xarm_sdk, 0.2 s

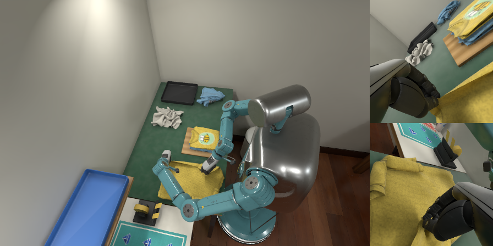R 314 85 53, 0 -1 -100, 63 78 -1, 0, tips 16 45 121, 20 55 124, 4 52 122. L 573 104 39, 8 -18 -98, -40 89 -19, 0, tips 13 -46 121, 20 -54 124, 5 -55 125. Base. Camera 164 594 1195, 30 -54 -78, -90 -43 -5
right.set_servo_cartesian([313.7, 85.1, 52.6, -179.7, 0.2, 141.2])
right.set_gripper_position(0)
right.move_thumb(16.0, 45.3, 121.3)
right.move_index(20.4, 54.7, 124.4)
right.move_middle(4.3, 52.0, 122.4)
left.set_servo_cartesian([573.3, 104.4, 39.3, -168.9, 0.0, -155.8])
left.set_gripper_position(0)
left.move_thumb(12.5, -46.0, 121.1)
left.move_index(20.2, -53.9, 124.3)
left.move_middle(4.7, -55.1, 124.8)
base.move(0.0, 0.0, 0.0)

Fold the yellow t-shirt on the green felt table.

right.set_servo_cartesian([310.1, 95.5, 53.8, -179.5, -0.3, 144.7])
right.move_thumb(19.3, 69.9, 107.9)
right.move_index(19.8, 34.3, 114.9)
right.move_middle(4.7, 46.1, 119.3)
left.set_servo_cartesian([572.0, 108.8, 40.4, -167.1, 0.5, -156.2])
left.move_thumb(19.4, -70.9, 107.7)
left.move_index(19.9, -34.6, 114.8)
left.move_middle(4.8, -44.5, 119.5)
